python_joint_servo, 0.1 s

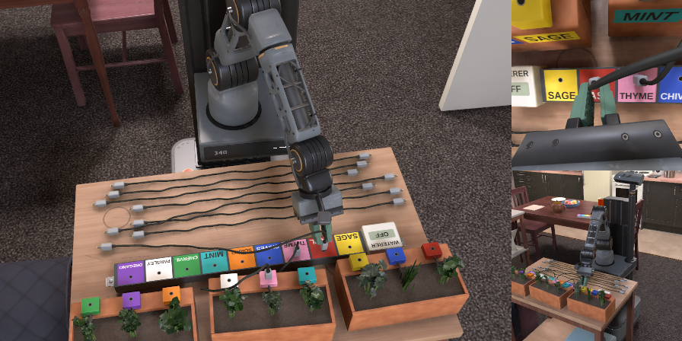R joints -17 20 106 -6 24 12, 566 148 822, 49 11 -86, 18 -98 -2, 12. Torso joints 307. Base. Camera 1196 -68 1886, -61 7 -79, 11 99 0
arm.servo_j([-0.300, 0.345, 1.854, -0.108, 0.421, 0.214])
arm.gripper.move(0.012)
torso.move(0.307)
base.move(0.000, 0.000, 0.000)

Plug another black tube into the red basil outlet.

arm.servo_j([-0.301, 0.354, 1.859, -0.113, 0.407, 0.219])
arm.gripper.move(0.000)
